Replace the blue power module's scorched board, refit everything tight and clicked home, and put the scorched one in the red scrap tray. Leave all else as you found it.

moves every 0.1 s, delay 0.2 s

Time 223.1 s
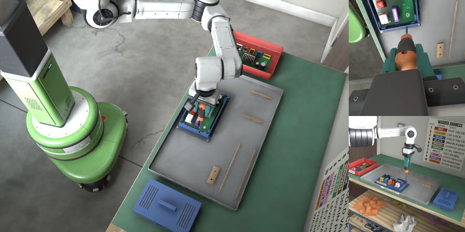C560 R522748400500600500590500456032e524701482

R512497513500512500500
R515500516500513500500
R511504511500509500500
R504505505
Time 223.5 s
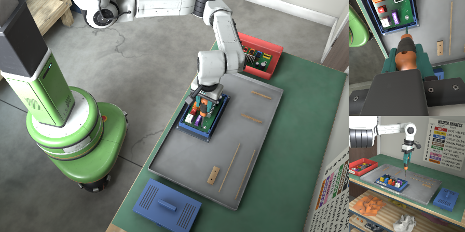C560 R525744402500600500585500447031e524697484

R500504500
R500501500
hold
hold
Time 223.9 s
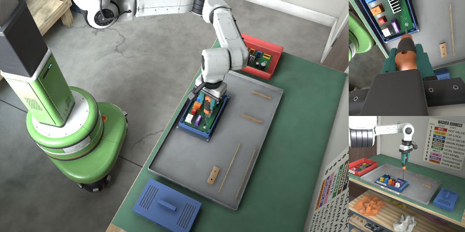C560 R528745405500600500581500441031e523698487

hold
R497501498502500499500
R496502496503500497500
R497503496503500497500
R499504499
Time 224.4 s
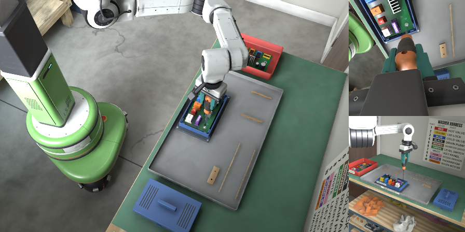C560 R527746405501600501581500441031e524698486

R499506500
R499506500500504501500
R499504501500522501500e500495503
R498502502500542501500
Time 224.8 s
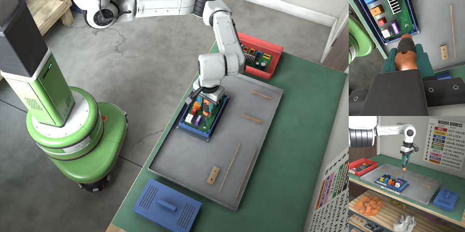C560 R527748404503600504581500441031e524698484

R498502503500552501500
R498502503500554500500e498494508
R499502503501554500500
R500502503501554501500e499491507
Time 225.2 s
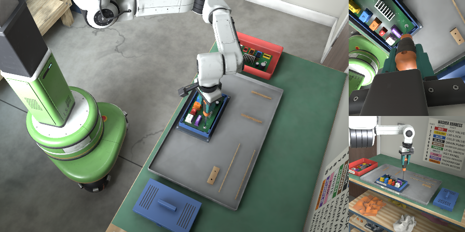C560 R526748405505600502543499410031e524695486

R501502503501555501500
R501502503501555500500
R501502503501555500500e499492505
R501501503501551500500
